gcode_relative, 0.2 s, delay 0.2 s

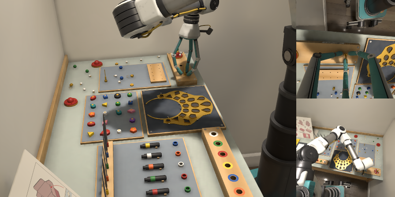R -340 -274 36, 8 -12 -99, 81 -57 13, 22, tips 0 -18 199, 15 9 200, -15 8 200. Base. Camera 787 -716 658, -83 21 -53, 27 96 -4

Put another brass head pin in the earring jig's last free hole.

G91 G1 X-0.1 Y0.3 Z15.2 A0.0 B0.0 C0.0 S22.3
M100 (thumb) 0.0 4.2 -1.1
